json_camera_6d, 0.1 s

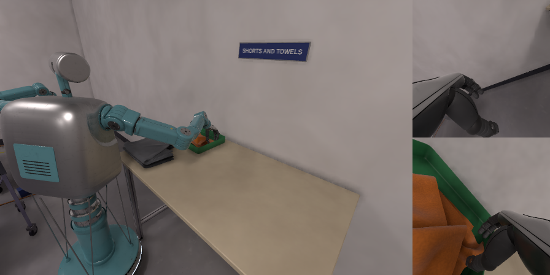R 40 19 1310, 6 92 39, 70 -31 64, 53, tips 15 12 124, 21 81 125, 4 81 125. L -975 -174 1325, 0 87 50, -27 48 -83, 68, tips 15 -5 124, 21 -88 125, 4 -88 125. Base. Camera 1438, 2 -91 -42
{"right": {"position": [0.040, 0.019, 1.310], "rotation": [-0.708, -0.232, 0.667, 0.704, -0.314, 0.637], "gripper": 0.053, "thumb": [0.015, 0.012, 0.124], "index": [0.021, 0.081, 0.125], "middle": [0.004, 0.081, 0.125]}, "left": {"position": [-0.975, -0.174, 1.325], "rotation": [0.963, 0.137, -0.232, -0.269, 0.481, -0.834], "gripper": 0.068, "thumb": [0.015, -0.005, 0.124], "index": [0.021, -0.088, 0.125], "middle": [0.004, -0.088, 0.125]}, "base": [0.000, 0.000, 0.000]}

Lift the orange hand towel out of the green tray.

{"right": {"position": [0.041, 0.025, 1.312], "rotation": [-0.708, -0.224, 0.670, 0.704, -0.306, 0.641], "gripper": 0.054, "thumb": [0.015, 0.012, 0.124], "index": [0.021, 0.081, 0.125], "middle": [0.004, 0.080, 0.125]}, "left": {"position": [-0.975, -0.174, 1.325], "rotation": [0.963, 0.137, -0.232, -0.269, 0.481, -0.834], "gripper": 0.067, "thumb": [0.015, -0.006, 0.124], "index": [0.021, -0.088, 0.125], "middle": [0.004, -0.088, 0.125]}, "base": [0.000, 0.000, 0.000]}
